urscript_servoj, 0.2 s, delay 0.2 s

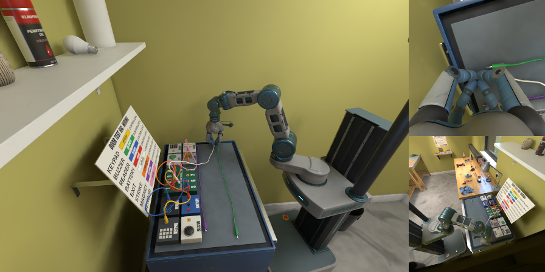R joints 37 3 19 96 0 66 -62, 497 -347 995, 0 0 -100, 92 39 0, 8, tips 0 -14 155, 12 0 156, 0 13 156, -12 0 156. Torso joints 594. Base. Camera 771 561 1676, -19 -81 -55, -97 23 -1
servoj([0.6385, 0.0488, 0.3249, 1.6753, -0.0025, 1.1460, -1.0860])
rq_move(242)
set_thumb([0.000, -0.014, 0.155])
set_index([0.012, 0.000, 0.156])
set_middle([0.000, 0.013, 0.156])
set_ring([-0.012, 0.000, 0.156])
set_torso([0.594])
set_base([0.000, 0.000, 0.0000])

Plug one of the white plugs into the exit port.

servoj([0.6387, 0.0649, 0.2412, 1.6222, -0.0833, 1.2426, -1.0334])
rq_move(255)
set_thumb([0.000, 0.001, 0.146])
set_index([-0.013, 0.000, 0.139])
set_middle([0.000, -0.011, 0.140])
set_ring([0.013, 0.000, 0.139])
set_base([0.000, 0.000, -0.0001])
